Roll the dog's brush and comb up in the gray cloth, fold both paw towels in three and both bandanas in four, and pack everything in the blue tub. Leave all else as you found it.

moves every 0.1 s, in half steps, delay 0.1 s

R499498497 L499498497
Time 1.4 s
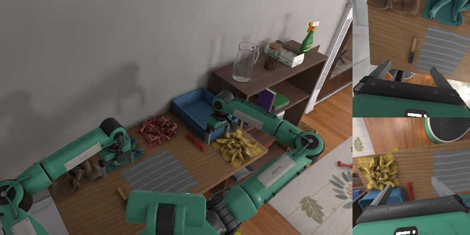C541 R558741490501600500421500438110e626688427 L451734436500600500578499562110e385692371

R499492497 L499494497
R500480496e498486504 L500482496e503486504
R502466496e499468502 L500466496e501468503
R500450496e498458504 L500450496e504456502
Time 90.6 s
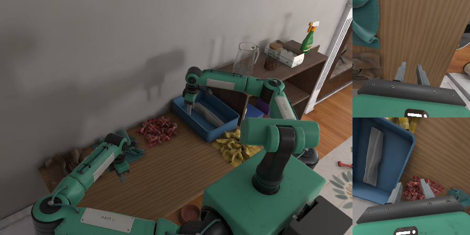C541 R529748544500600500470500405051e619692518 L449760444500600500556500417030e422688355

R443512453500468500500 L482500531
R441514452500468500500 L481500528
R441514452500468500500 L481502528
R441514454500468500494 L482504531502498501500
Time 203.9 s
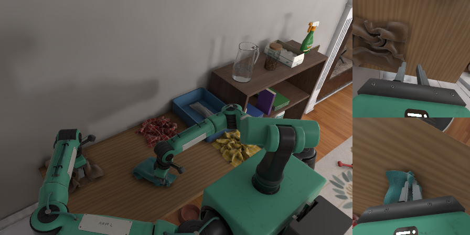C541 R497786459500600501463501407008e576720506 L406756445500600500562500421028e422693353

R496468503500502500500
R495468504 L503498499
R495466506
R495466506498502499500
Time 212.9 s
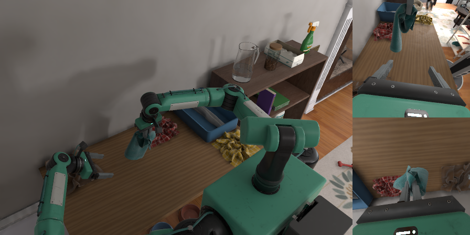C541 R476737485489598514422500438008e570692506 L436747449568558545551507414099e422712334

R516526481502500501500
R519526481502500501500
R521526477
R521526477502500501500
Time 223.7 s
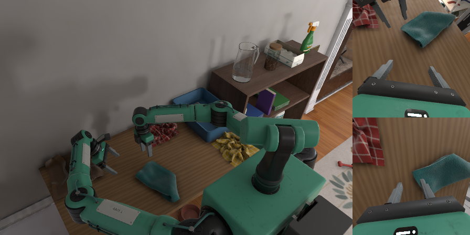C541 R475776494513598484561479423050e561711498 L439774474562579504506500400099e433716383

R506500479503486504500
R509502469503478504500
R511504461504472505500
R509506460506470505500
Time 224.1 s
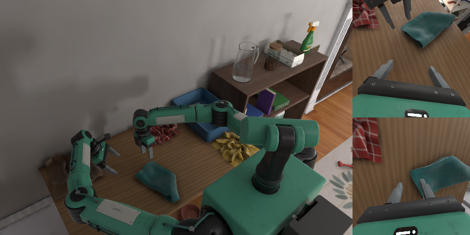C541 R476776490513598486568481429050e562711499 L439774474562579504506500400099e433716383

R509506464504470506500
R509510469504472506500e502502501
R508514475503478504500e496500498
R506520480502488501500
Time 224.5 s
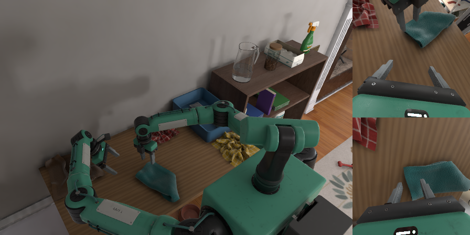C541 R478778483511599492582487445050e563711500 L439774474562579504506500400099e433716383

R506524485
R505528491
R504526497499500502503
R502518501
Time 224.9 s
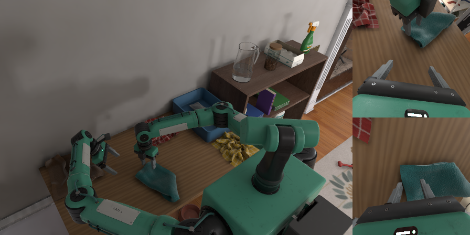C541 R478783480511599494585487449050e563713499 L439774474562579504506500400099e433716383

R502510501
hold
R503500499
hold
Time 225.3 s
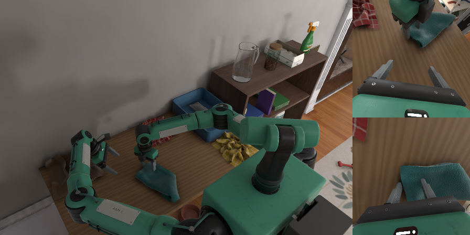C541 R478787480510599493585488449053e563715499 L439774474562579504506500400099e433716383

hold
R503500499
R503502499
R503504499
R503504499
R504504497
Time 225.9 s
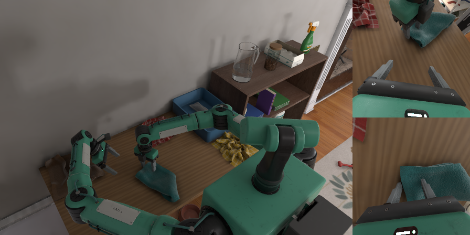C541 R478787480510599493585488449053e563716499 L439774474562579504506500400099e433716383

R504504497
R504504500
R504504500
R504504500502500501496
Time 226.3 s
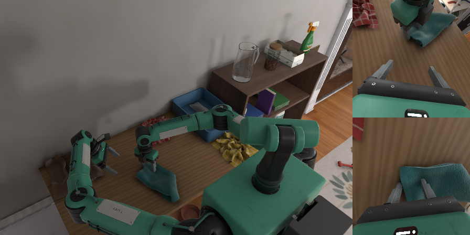C541 R479788479510599493585488449053e563716499 L439774474562579504506500400099e433716383

R505502498
R506500496500500500493
R506502496
R506502496500500500497
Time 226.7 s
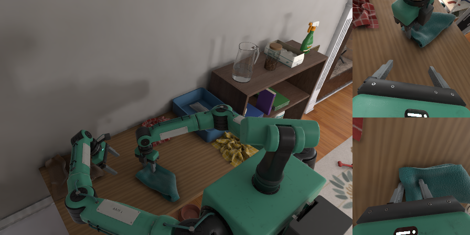C541 R479789479510599494585488449042e563716499 L439774474562579504506500400099e433716383

R509502496
R509504496500500500494
hold
R506502496500500500496
